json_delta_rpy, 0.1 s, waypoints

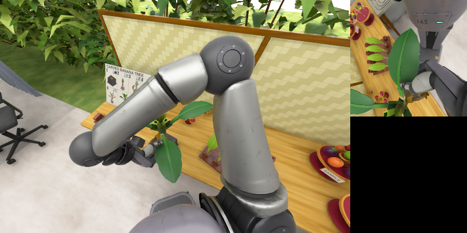R 293 -24 370, 54 -73 -41, -61 0 -79, 3, tips 13 30 105, 18 46 105, 3 46 105, -10 43 102. Base. Camera 123 -22 743, 59 -18 -79, -29 -96 0

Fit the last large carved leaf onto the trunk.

{"arm": {"position": {"x": -0.2, "y": 0.5, "z": -2.9}, "rotation": {"roll": -2.3, "pitch": -0.8, "yaw": 0.0}, "grip": 0.00, "thumb": {"thumb_x": 0.1, "thumb_y": 2.2, "thumb_z": -0.4}, "index": {"index_x": 0.1, "index_y": -3.1, "index_z": -1.0}, "middle": {"middle_x": 0.1, "middle_y": -1.2, "middle_z": -0.1}, "ring": {"ring_x": 0.0, "ring_y": -0.1, "ring_z": -0.1}}, "base": {"forward": -0.4, "left": -0.7, "turn_left": 0.0}}
